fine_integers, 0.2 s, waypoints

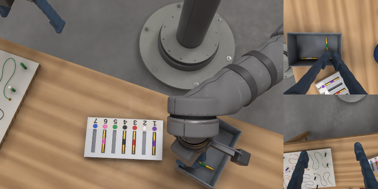R 557 -341 974, 0 0 -100, -8 100 0, 124. L 708 137 890, 11 25 -96, 95 -31 3, 5. Camera 817 35 1618, -27 -10 -96, -37 93 1
55650,-34116,97382,-1294,31385,0,12400,70832,13720,89031,-24101,-17584,-3593,500

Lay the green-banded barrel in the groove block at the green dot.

55646,-34119,97377,-1292,31386,2,12400,70698,15256,88035,-22980,-18817,-3201,1400
